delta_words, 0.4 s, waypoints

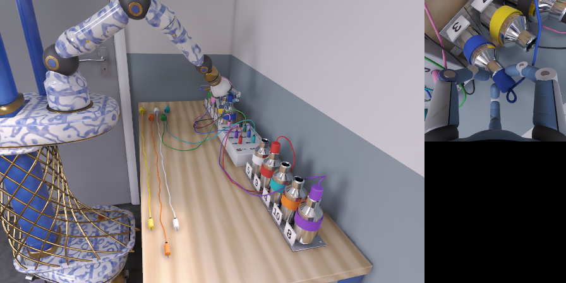R 111 418 1184, 53 74 41, 57 -67 48, 29, tips 0 -19 132, 25 13 137, -16 9 133. Base. Camera 559, 3 47 88, 100 -6 0

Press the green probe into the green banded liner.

R right 3 near 4 tipaway 0 close 11t500498499i485487484m491506500 B500500499
